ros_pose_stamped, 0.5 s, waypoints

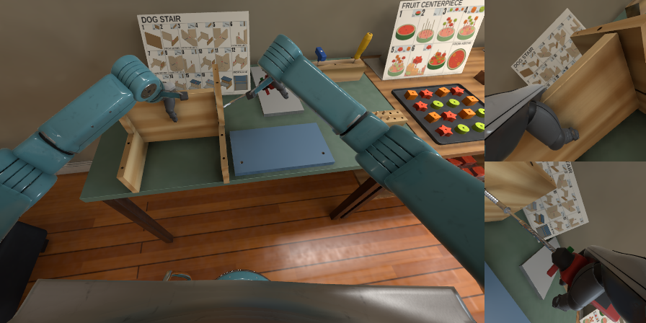R 662 -110 988, 21 -40 -89, 97 21 14, 6, tips 9 17 125, 20 42 107, 5 34 97. L 607 221 935, 3 -1 -100, -99 -13 -3, 11, tips 15 -23 124, 21 -49 125, 4 -49 125. Base. Camera 132 0 1367, 56 1 -83, 2 -100 0
right_pose: {position: {x: 0.6620, y: -0.1105, z: 0.9877}, orientation: {x: 0.622, y: 0.748, z: -0.087, w: 0.214}}
right_gripper: {position: 0.0057}
right_thumb: {thumb_x: 0.0085, thumb_y: 0.0175, thumb_z: 0.1252}
right_index: {index_x: 0.0204, index_y: 0.0422, index_z: 0.1071}
right_middle: {middle_x: 0.0052, middle_y: 0.0343, middle_z: 0.0975}
left_pose: {position: {x: 0.6069, y: 0.2213, z: 0.9350}, orientation: {x: -0.751, y: 0.660, z: -0.013, w: 0.008}}
left_gripper: {position: 0.0111}
left_thumb: {thumb_x: 0.0149, thumb_y: -0.0231, thumb_z: 0.1236}
left_index: {index_x: 0.0208, index_y: -0.0489, index_z: 0.1249}
left_middle: {middle_x: 0.0038, middle_y: -0.0495, middle_z: 0.1246}
base: {forward: 0.0000, left: 0.0000, turn_left: 0.000}

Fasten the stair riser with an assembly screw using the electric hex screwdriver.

right_pose: {position: {x: 0.6580, y: -0.1125, z: 0.9757}, orientation: {x: 0.636, y: 0.747, z: -0.096, w: 0.166}}
right_gripper: {position: 0.0000}
right_thumb: {thumb_x: 0.0106, thumb_y: 0.0449, thumb_z: 0.1224}
right_index: {index_x: 0.0193, index_y: 0.0331, index_z: 0.1013}
right_middle: {middle_x: 0.0054, middle_y: 0.0289, middle_z: 0.0917}
left_pose: {position: {x: 0.6035, y: 0.2234, z: 0.9246}, orientation: {x: -0.748, y: 0.663, z: 0.000, w: 0.001}}
left_gripper: {position: 0.0000}
left_thumb: {thumb_x: 0.0197, thumb_y: -0.0657, thumb_z: 0.1051}
left_index: {index_x: 0.0178, index_y: -0.0177, index_z: 0.1046}
left_middle: {middle_x: 0.0056, middle_y: -0.0332, middle_z: 0.1153}
base: {forward: 0.0001, left: -0.0001, turn_left: 0.000}
